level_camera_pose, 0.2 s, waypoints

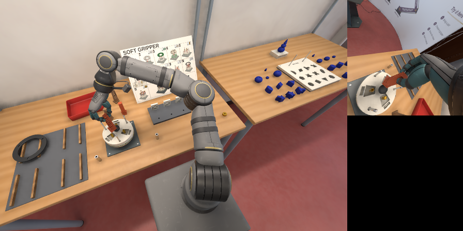R -267 460 332, 0 100 0, -67 0 -74, 14, tips 13 25 104, 18 52 105, 3 51 105. Base. Camera 662, 0 80 59, 100 0 0
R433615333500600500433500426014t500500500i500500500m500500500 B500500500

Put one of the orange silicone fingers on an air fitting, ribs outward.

R429618331500600500438500421000t501511496i500493498m500495498
